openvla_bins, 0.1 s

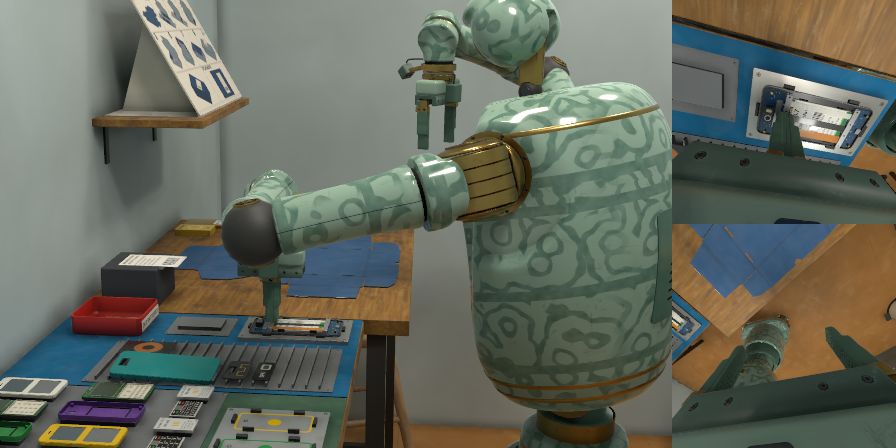R 202 -170 1859, -1 97 23, 52 -19 83, 110. L -111 156 1604, -1 97 24, 100 3 -9, 0. Base. Camera 548, 1 -97 -23

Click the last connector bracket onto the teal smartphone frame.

128 128 128 128 128 128 255 128 129 128 128 128 128 0 128 128 128
